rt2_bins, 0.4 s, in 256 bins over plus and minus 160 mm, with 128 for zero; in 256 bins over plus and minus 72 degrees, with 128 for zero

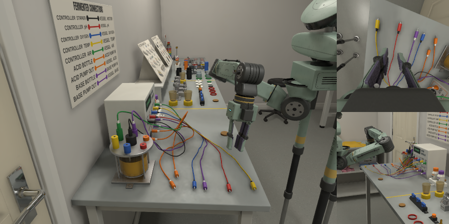R 534 266 121, 15 15 -98, 96 23 18, 24. Base. Camera 692 969 528, 9 -92 -37, -100 -8 -4

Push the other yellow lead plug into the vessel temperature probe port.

0 91 170 97 123 143 109 204 128 128 128
